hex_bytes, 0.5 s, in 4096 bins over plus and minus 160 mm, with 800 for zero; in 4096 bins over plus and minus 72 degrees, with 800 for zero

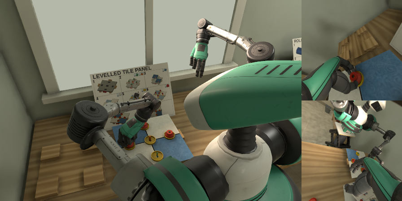R 245 522 935, 0 100 1, -31 1 -95, 42, tips 15 18 124, 23 75 125, 6 75 125, -10 40 66, -22 39 59. L -99 712 649, 0 100 1, 87 0 49, 26, tips 16 -26 125, 24 -66 126, 6 -67 125, -10 -41 66, -21 -39 59. Base. Camera 798, 0 60 80, 100 0 0

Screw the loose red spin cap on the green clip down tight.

80080080080080080090D8008008008008008008008008008008008008008008008137FB8047F67FEDBAE688017A27E87F48217F87FF8137F88007F77EA7FD7F37E7800800800
